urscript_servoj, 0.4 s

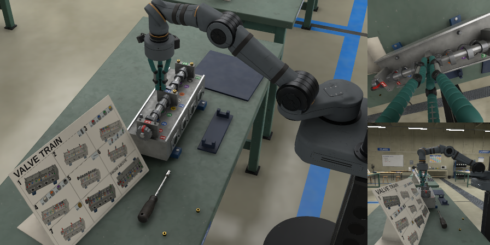R joints -38 47 54 46 -29 96 121, 667 24 174, 0 0 -100, 36 -93 0, 9. Torso joints 756. Base. Camera 58 1404 1320, 27 -70 -66, -93 -36 1
servoj([-0.6661, 0.8186, 0.9411, 0.8000, -0.5051, 1.6775, 2.1120])
rq_move(238)
set_torso([0.756])
set_base([0.000, 0.000, 0.0000])

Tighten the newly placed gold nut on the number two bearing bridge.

servoj([-0.6795, 0.8354, 0.9457, 0.7869, -0.5101, 1.6884, 2.2348])
rq_move(255)
set_base([0.000, 0.000, -0.0001])
